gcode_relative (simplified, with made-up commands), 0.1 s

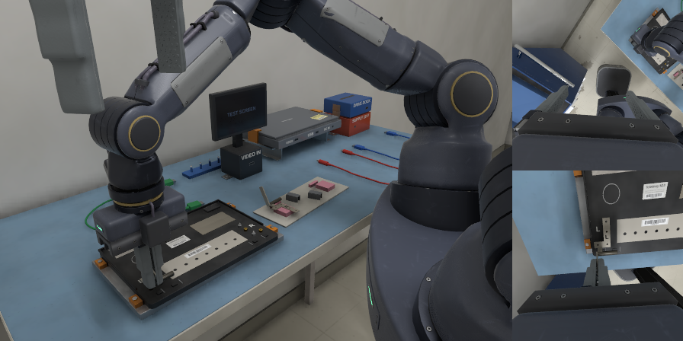R 482 82 68, 0 0 -100, -58 -81 1, 2. L 366 256 391, 0 0 -100, 0 -100 0, 110. Base. Camera 230 501 435, 20 -89 -40, -98 -21 -2

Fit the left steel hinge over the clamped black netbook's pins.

T1 G91 G1 X-0.9 Y-1.9 Z-2.8 A0.4 B-0.1 C0.0 S0.0
